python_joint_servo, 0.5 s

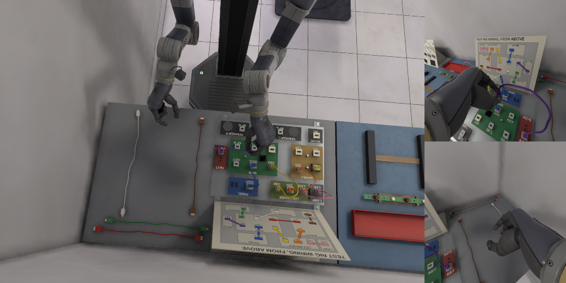R joints -9 11 12 122 -8 -83 55, 502 -214 227, 44 39 -81, 66 -75 0, 17, tips 16 25 124, 15 70 125, 6 44 74, -10 40 66, -22 39 59. L joints -30 34 7 95 -32 -84 63, 590 69 243, 38 -25 -89, -73 -67 -12, 2, tips 15 -36 124, 15 -60 126, 7 -45 63, -10 -43 56, -22 -42 51. Torso joints 649. Base. Camera 811 -47 1206, -24 -1 -97, -9 100 1
right.servo_j([-0.166, 0.189, 0.206, 2.121, -0.140, -1.440, 0.959])
right.gripper.move(0.017)
right.move_thumb(0.016, 0.025, 0.124)
right.move_index(0.015, 0.070, 0.125)
right.move_middle(0.006, 0.044, 0.074)
right.move_ring(-0.010, 0.040, 0.066)
right.move_little(-0.022, 0.039, 0.059)
left.servo_j([-0.521, 0.585, 0.127, 1.653, -0.559, -1.473, 1.094])
left.gripper.move(0.002)
left.move_thumb(0.015, -0.036, 0.124)
left.move_index(0.015, -0.060, 0.126)
left.move_middle(0.007, -0.045, 0.063)
left.move_ring(-0.010, -0.043, 0.056)
left.move_little(-0.022, -0.042, 0.051)
torso.move(0.649)
base.move(0.000, 0.000, 0.000)

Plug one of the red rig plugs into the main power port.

right.servo_j([-0.143, 0.190, 0.223, 2.128, -0.101, -1.441, 0.919])
right.move_index(0.015, 0.071, 0.125)
right.move_ring(-0.010, 0.040, 0.065)
right.move_little(-0.021, 0.040, 0.059)
left.servo_j([-0.648, 0.620, 0.103, 1.477, -0.848, -1.523, 1.606])
left.gripper.move(0.000)
left.move_thumb(0.016, -0.044, 0.121)
left.move_index(0.017, -0.051, 0.122)
left.move_little(-0.021, -0.041, 0.052)
